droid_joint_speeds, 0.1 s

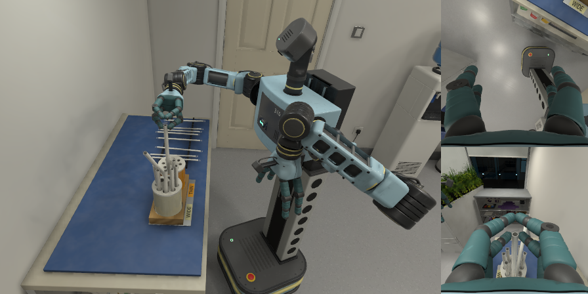R joints 88 48 -74 111 105 -23 78, 521 28 375, 39 91 -15, 92 -39 3, 0, tips 18 -5 131, 19 8 131, -19 14 132, -19 -12 132. L joints 167 86 -130 128 -62 116 -43, 302 331 290, 0 0 -100, 0 -100 0, 112, tips 19 66 131, 19 -66 131, -19 -66 131, -19 66 131. Torso joints 683. Base. Camera 668 727 795, -35 -73 -58, -92 39 7

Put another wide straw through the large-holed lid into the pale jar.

[-0.24, 0.04, -0.07, 0.08, -0.11, 0.18, -0.13, 1.00, 0.000, 0.000, 0.000, 0.000, 0.000, 0.000, 0.000, 0.000, 0.000, 0.000, 0.000, 0.000, 0.00, 0.00, 0.00, 0.00, 0.00, 0.00, 0.00, 0.00, 0.000, 0.000, 0.000, 0.000, 0.000, 0.000, 0.000, 0.000, 0.000, 0.000, 0.000, 0.000, 0.000, 0.000, 0.000, 0.00]
